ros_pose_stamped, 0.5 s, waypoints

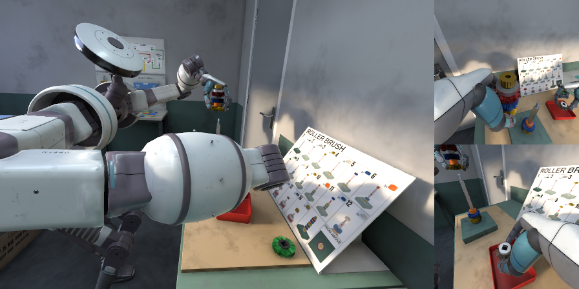R 629 -321 913, -39 42 -82, 73 69 0, 31, tips 21 23 153, 22 93 155, 9 55 79. L 591 47 1125, 0 -52 -85, -100 1 0, 47, tips 22 -24 153, 30 -92 155, 6 -92 154. Base. Camera 494 -872 1262, 11 94 -33, 99 -10 5
right_pose: {position: {x: 0.6286, y: -0.3209, z: 0.9132}, orientation: {x: -0.376, y: -0.876, z: -0.122, w: 0.277}}
right_gripper: {position: 0.0306}
right_thumb: {thumb_x: 0.0215, thumb_y: 0.0229, thumb_z: 0.1531}
right_index: {index_x: 0.0215, index_y: 0.0927, index_z: 0.1548}
right_middle: {middle_x: 0.0085, middle_y: 0.0552, middle_z: 0.0789}
left_pose: {position: {x: 0.5910, y: 0.0470, z: 1.1253}, orientation: {x: 0.678, y: -0.683, z: 0.192, w: 0.193}}
left_gripper: {position: 0.0472}
left_thumb: {thumb_x: 0.0224, thumb_y: -0.0242, thumb_z: 0.1530}
left_index: {index_x: 0.0297, index_y: -0.0917, index_z: 0.1547}
left_middle: {middle_x: 0.0055, middle_y: -0.0920, middle_z: 0.1542}
base: {forward: 0.0000, left: 0.0000, turn_left: 0.000}

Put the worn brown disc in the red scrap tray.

right_pose: {position: {x: 0.6285, y: -0.3213, z: 0.8993}, orientation: {x: -0.376, y: -0.876, z: -0.120, w: 0.278}}
right_gripper: {position: 0.0153}
right_thumb: {thumb_x: 0.0224, thumb_y: 0.0410, thumb_z: 0.1499}
right_index: {index_x: 0.0237, index_y: 0.0735, index_z: 0.1515}
right_middle: {middle_x: 0.0085, middle_y: 0.0552, middle_z: 0.0788}
left_pose: {position: {x: 0.5911, y: 0.0473, z: 1.1261}, orientation: {x: 0.677, y: -0.683, z: 0.192, w: 0.193}}
left_gripper: {position: 0.0323}
left_thumb: {thumb_x: 0.0244, thumb_y: -0.0602, thumb_z: 0.1430}
left_index: {index_x: 0.0289, index_y: -0.0677, index_z: 0.1487}
left_middle: {middle_x: 0.0062, middle_y: -0.0790, middle_z: 0.1511}
base: {forward: 0.0002, left: 0.0000, turn_left: 0.000}
